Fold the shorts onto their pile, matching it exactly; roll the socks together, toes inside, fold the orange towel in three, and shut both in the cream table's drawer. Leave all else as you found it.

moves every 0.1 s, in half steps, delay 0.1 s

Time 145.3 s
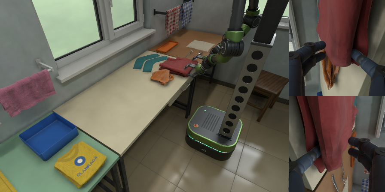C538 R608694621423538552468407521048t500465645i512530647m488530647e708604623 L583694581423538551531593479048t500536645i512470647m488470646e618603488

R528496484t500494501i500502500m500502500 L522496485m500498500
R530496480499500502500 L525496484t500502500
R531496478t500498500i500499500m500499500 L528494484t500502500i500501500m500501500
R533494479t500506499i500496499m500496499 L528494484t500494499i500505499m500505499
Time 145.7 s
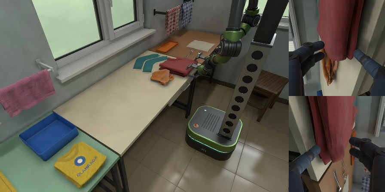C538 R613694618423538552469407521055t500460646i512531647m488531647e708603627 L587694578423538551531593479055t500540645i512469647m488469646e615602487

R530492480t500505500i500502500m500502500 L529494482t500495500i500498500m500498500
R530492480501500498500t500505500 L527492481498500499500
R529490482499500497500 L524490482498500496500t500497501
R528488484497500494500 L523486483496500495500
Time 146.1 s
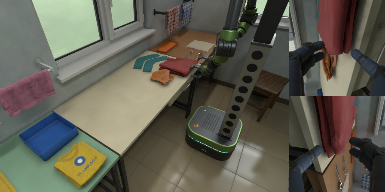C538 R619692614423538552468407521050t500465645i512532646m488532647e707602634 L592692575423538551532592479050t500536645i512468646m488468646e609602486

R527486485495500493500t500501500 L524484482497500494500
R527482485495500493500 L524482482497500494500
R528478488495500493500 L522480482495500493500
R525478489 L519478483495500493500
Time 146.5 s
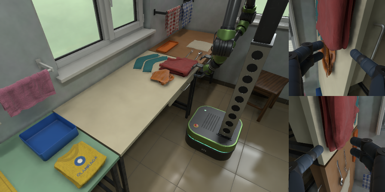C538 R624690612425543551464410523050t500465645i512533647m488533647e707600639 L596690572425542550535591477050t500534646i512467647m488467646e604600484

R521478491496500495500 L519478483
R517482494498500496500 L514482487498500496500
R512486495498500496500 L510486490498500496500
R508492498
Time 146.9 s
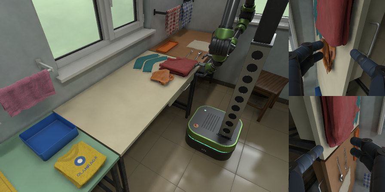C538 R627686610426546549462411525050t500466645i512533647m488533647e707599644 L599686569426546549538589475050t500534646i512467647m488467646e599598482

L504496498
hold
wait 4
R500500500 L501500503
hold
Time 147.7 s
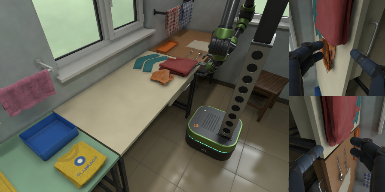C538 R628685610427547549461412526050t500466645i512533647m488533647e707598645 L600685568427547549539588474050t500534646i512467647m488467646e598598482

hold
hold
R494488510495502501500 L492488507502498497500
R485474522490506501500 L480474514505494491500
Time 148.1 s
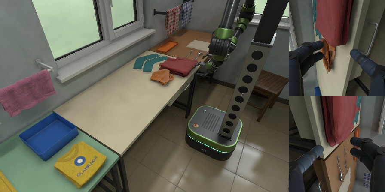C538 R628685610427547549461412526050t500466645i512533647m488533647e707598645 L600685569427547549539588474050t500534646i512467647m488467646e599598482

R473456535483510502500 L467456525511490485500
R465444545477514503500 L458444533513486482500
R460436553475516507500 L450436538515484478500
R459436555473516507500 L447436541517484478500
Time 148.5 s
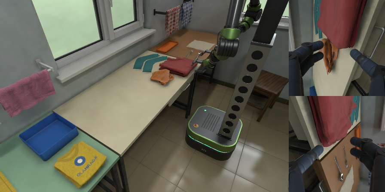C538 R623678617430552548464415539050t500466645i512533647m488533647e724595633 L593678574428551547549585482050t500534646i512467647m488467646e614596474

R457440558473516507500 L446442543518484476500
R455448562470518508500 L446448543518482476500
R455456562471522506500 L445456544517478475500
R457464563470524504500 L446464545515476474500
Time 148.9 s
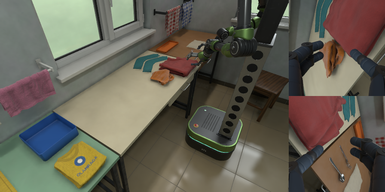C538 R616668626432557546472421555050t500466645i512533647m488533647e730594614 L585668580431557546562579495050t500534646i512467647m488467646e628597475

R461470560471526502500 L451470546513474473500
R463474560471526502500 L455474546513474473500
R464476558471528502500 L459474548513474473500
R465476556471528502500 L460476546512474475500
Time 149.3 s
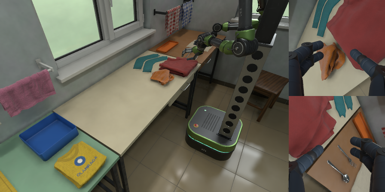C538 R608662638439565545485434574050t500466645i512533647m488533647e718599597 L575662589435565540574565515050t500534646i512467647m488467646e634602489

R468478556469526501500 L461478547512474475500
R469480554469526501500 L464480546511474472500
R469482554469526501500 L464480546511472472500
R472482553471526502500 L465482545511472472500
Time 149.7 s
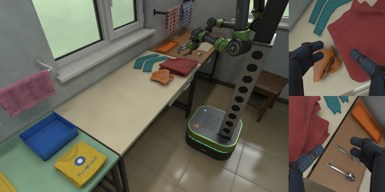C538 R603658648446573541499450587050t500466645i512533647m488533647e705604596 L568658598441573534580550532050t500534646i512467647m488467646e631606501

R472484553472526500500 L468484544512474475500
R474486550472528500500 L469488542512474475500
R474488550470528499500 L471490543513474473500
R475492548469526501500 L469490542513474473500
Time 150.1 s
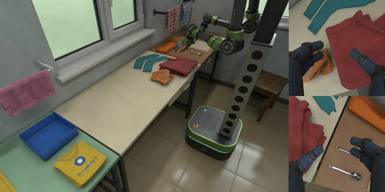C538 R597656658452580536515467593050t500466645i512533647m488533647e693607601 L562656606448580531580533549050t500534646i512467647m488467646e626608511

R475494548472528500500 L470492540511472476500
R476496546477530500500t500501500i500499500m500499500 L471496539507470479500t500499500i500501500
R477496544482534499500 L473496540506468481500
R478496543485536498500 L473496540504466484500m500501500
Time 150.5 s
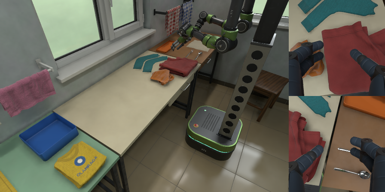C538 R593655665457585530529481594050t500466645i512533647m488533647e686608607 L557655613455585528575519563050t500534646i512467647m488467646e621608517

R476496542486536496500t500501500 L474496538504466486500
R477498540486536496500t500501500i500499500m500499500 L474498538501466487500t500499500
R477498540486538496500 L474498538502466485500
R477498540486538496500t500501500i500499500 L475498536502466485500i500501500m500501500
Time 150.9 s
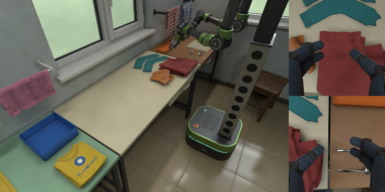C538 R589655674466589531549489586048t500467645i512532647m488532647e680608612 L552655620459589520561511578048t500533646i512468647m488468646e615608525

R477496540486538496500 L475496536503466488500
R480496539488536497500t500501500i500499500m500499500 L476496534503466488500t500499500m500501500
R481496537489536496500t500503500i500498500m500497500 L476496534503466488500i500501500
R481498537489536496500t500501500i500499500m500499500 L477498533502466485500t500499500i500501500m500501500
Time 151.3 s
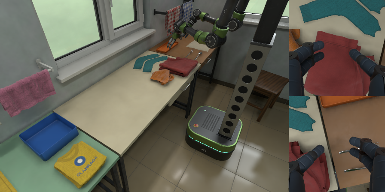C538 R585655681475592529568495573047t500467645i512531647m488531647e674608618 L547655627463592513544505590047t500533646i512469647m488469646e610607533

R480498535488536497500 L479498532501466487500
R483498529488534497500 L480498530503470488500
R489498524489528498500 L484498523503474490500
R492496518492520498500 L488498516502480492500
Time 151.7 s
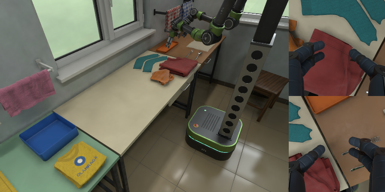C538 R581655688484595526583499556045t500469645i512530647m488530647e668607623 L543655633470595506524501597046t500532646i512469647m488469646e605605541

R497498510497512498500 L495498509500488496500
R498496503 L498496503
R501498498500502500500
hold
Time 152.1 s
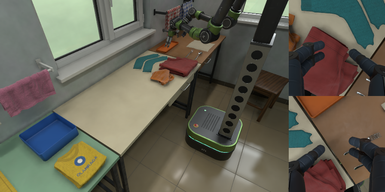C538 R580655691487596524588500548045t500469645i512530647m488530647e666606626 L542655635473596504515500599046t500532646i512469647m488469646e603604544

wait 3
L502498497
L501498494
hold
hold
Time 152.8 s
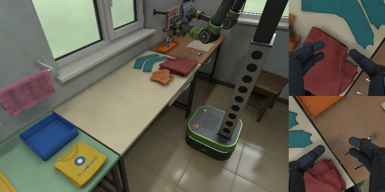C538 R580655690487596524588500547045t500469645i512530647m488530647e666606626 L542655635473596504515500599046t500532646i512469647m488469646e603604544

hold
hold
B503502500
B511508500
B521517500
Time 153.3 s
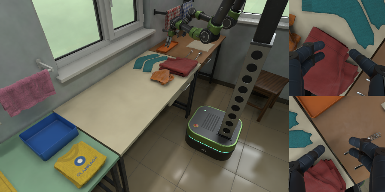C538 R580655690487596524588500547045t500469645i512530647m488530647e663606626 L541655635473596504515500599045t500532646i512469647m488469646e601604543

B530525500
B538532500
B544536500
B547539500
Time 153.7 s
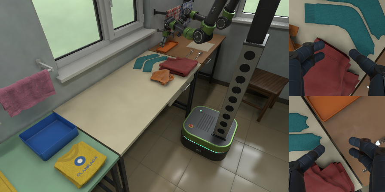C538 R565655689487596524588500547045t500469645i512530647m488530647e649606624 L526655633472596504515500599045t500532646i512469647m488469646e587604542

B548540500
B547539500
R506496497 B544536500
L505498499 B539533500
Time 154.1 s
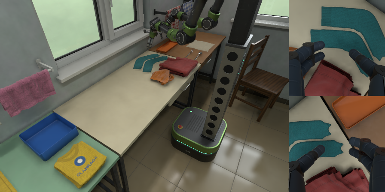C538 R533655686487596524588500547045t500469645i512530647m488530647e616606621 L495655630473596504515500599045t500532646i512469647m488469646e554604538

B532527500
B524520500
B515512500
hold
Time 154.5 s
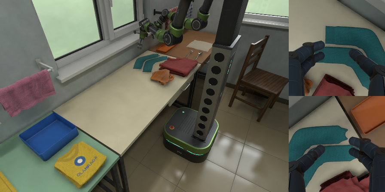C538 R517655684488596524588499547045t500469645i512530647m488530647e604606619 L478655628473596504515500599045t500532646i512469647m488469646e541604537

hold
hold
hold
hold
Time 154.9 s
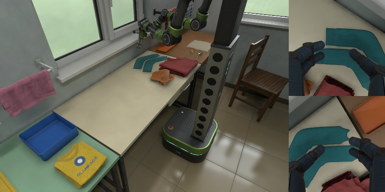C538 R517655684487596524588500547045t500469645i512530647m488530647e602606619 L479655628473596504515500599045t500532646i512469647m488469646e539604537

hold
hold
hold
hold
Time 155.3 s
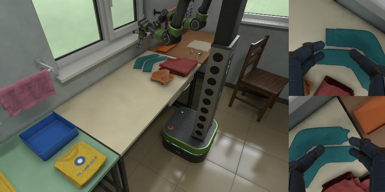C538 R516655684487596524588500547045t500469645i512530647m488530647e602606619 L477655629473596504515500599045t500532646i512469647m488469646e539604537

hold
hold
hold
hold
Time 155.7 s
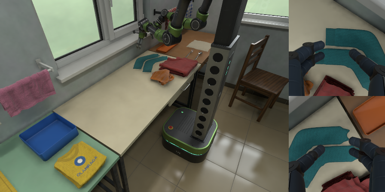C538 R516655684487596524588500547045t500469645i512530647m488530647e602606619 L478655628473596504515500599045t500532646i512469647m488469646e539604537

R499506497e499508502 L499508497e499508502
R502518497e499520502 L502520497e499520502
R504534498e499536502 L502534497e499536502
R503548499e499546502 L503548499e499544502
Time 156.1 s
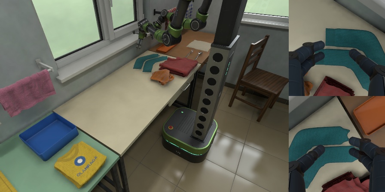C538 R516657684487596524588500547045t500469645i512530647m488530647e602609619 L478658628473596504515500599045t500532646i512469647m488469646e539607537

R501560498e499550502 L501560498e499550502
R499558497e497550501 L501558498e499550502
R499552497e497550501 L501550498e499550502
R501548498e499550502 L501548498e499550502
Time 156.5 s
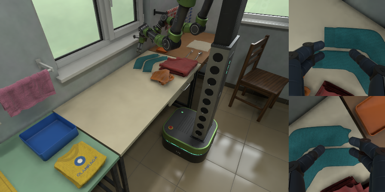C538 R516667684487596524588500547045t500469645i512530647m488530647e602616619 L478667628473596504515500599045t500532646i512469647m488469646e539614537

R501548498e499550502 L501548498e499550502
R503548499e499550502 L501548498e499550502
R501548498e499550502 L501548498e499550502
R501548498e499550502 L501548498e499550502
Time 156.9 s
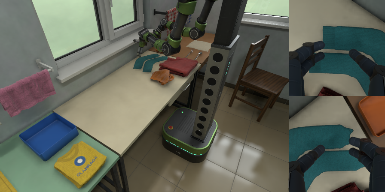C538 R516676684487596524588500547045t500469645i512530647m488530647e602625619 L478676628473596504515500599045t500532646i512469647m488469646e539623537

R501548498e499550502 L501548498e499550502
R501548498e499550502 L501548498e499550502
R501544498e499550502 L501544498e499550502
R501534498e496548502 L501534498e499548502
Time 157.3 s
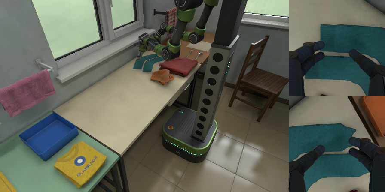C538 R516685684487596524588500547045t500469645i512530647m488530647e602635619 L478685628473596504515500599045t500532646i512469647m488469646e539632537

R501520498e496532502 L501520498e499532502
R501506498
hold
hold
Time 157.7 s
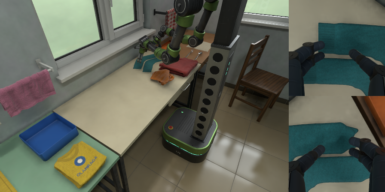C538 R516690684487596524588500547045t500469645i512530647m488530647e602641619 L478690628473596504515500599045t500532646i512469647m488469646e539639537

hold
hold
R498504499 L498502499
R497506498501500498500 L496506502
R496510500 L494512503497500501500
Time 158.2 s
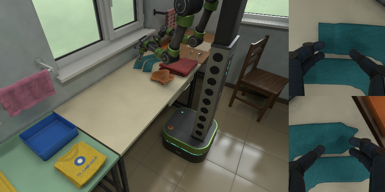C538 R516690684487596524588500547045t500469645i512530647m488530647e601641619 L478690628473596504515500599045t500532646i512469647m488469646e539639537

R493514500502500497500 L491516504
R493518500 L491518504496500500500
R491522499502500497500 L490520506496500500500
R493522500504500498500 L490522506495500501500
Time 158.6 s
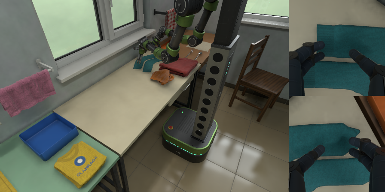C538 R515693684489596525588498547045t500469645i512530647m488530647e600641620 L476693630473596502515502599045t500532646i512469647m488469646e537638540

R493522500504500498500 L491522504
R496522500502500497500 L494522503497500501500
R497522498502500497500 L496522502497500501500
R498524499502500497500 L497524501497500501500
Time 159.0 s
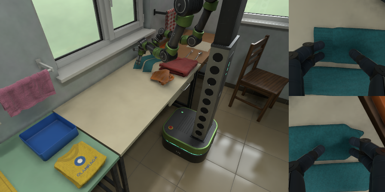C538 R514697684491596526588495547045t500469645i512530647m488530647e599640621 L474697630472596500515505599045t500532646i512469647m488469646e536637542

R499524497502500497500 L500524500497500501500
R499522497 L501522498497500501500
R501520498 L501520498
R501516498 L501516498
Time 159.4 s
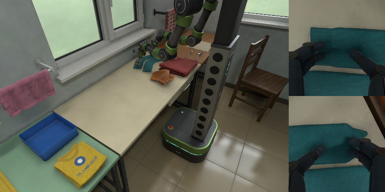C538 R513702684493596527588493547045t500469645i512530647m488530647e598640621 L474702631472596497515507599045t500532646i512469647m488469646e535636544

R501512498 L501512498
hold
hold
hold
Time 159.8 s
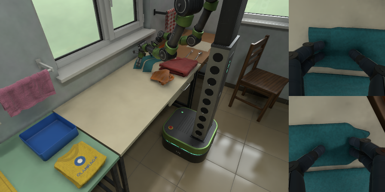C538 R513703684492596527588494547044t500469645i512530647m488531647e598640621 L474703631471596498515506599045t500531645i512469647m488469646e535636544

R501508498t500502500i500498500m500497500 L501508498t500497500i500502500m500502500
R499508497t500509498i500492498m500492498 L502508501t500490498i500508499m500508499
R498508496502500497500t500519494i500485496m500484496 L502508504496500500500t500481494i500515496m500515496
R498506496t500527490i500479493m500478493 L502508504t500473490i500522494m500522494
R496504495502500497500t500522492i500482495m500480495 L502504504496500500500t500478491i500519494m500520494
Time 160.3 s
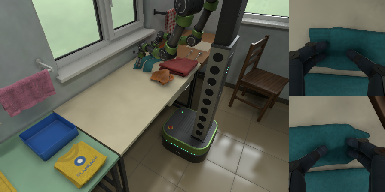C538 R512704684493596528588493547023t500481642i512521644m488522644e597640621 L474704632472596497515507599023t500518642i512479645m488478644e534635545

R496500495t500513496i500487497 L502502504t500487496i500512497m500513497
R496498495501500498500t500503501i500495500m500494500 L504500505497500501500t500497501i500505500m500506500
R496498495501500498500t500497504i500500502m500499502 L504498505t500504505i500498503m500500503
R496500495502500497500t500494505i500503503m500502503 L504498505497500501500t500509506i500494504m500496504
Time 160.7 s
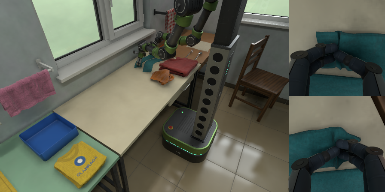C538 R512704684495596528588491547000t500497637i512507641m488508641e597640621 L474704633471596495515510598000t500504638i512493642m488491642e534634547

R494500494t500494505i500503503 L501500505t500508505
R494500494t500495504i500503503m500503503 L501502505
R496502495 L501504503t500502502i500499501m500499502
R496502495t500499501i500500501 L501504503t500498500i500503500m500502500
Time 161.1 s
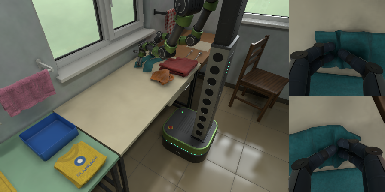C538 R511704683496596529588489547002t500491642i512510644m488510644e596639622 L474704634471596494515511598006t500510643i512488645m488488644e533634548

Rt500502500i500498500m500499501 L501504503t500494498i500506499m500506499
R496504495t500506498i500495498m500495499 L501504503t500488494i500511496m500511496
R496504495t500508497i500493498m500492498 L502504504t500487493i500511495m500512495
R496504495t500513494i500489496m500488496 L501504505t500487494i500511495m500512496
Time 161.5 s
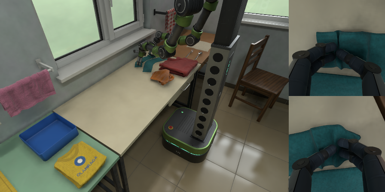C538 R510704683496596529588489547001t500492643i512509645m488510645e595639622 L474704635471596494515511598000t500505641i512492644m488491644e533633549

R496502495t500509495m500491497 L501502505t500489495m500511496
Rt500507497i500494498m500493498 Li500509496
Rt500504499i500497499m500495499 Lt500490495m500511496
Rt500502500i500498500m500496500 Lt500492496i500507497m500510497
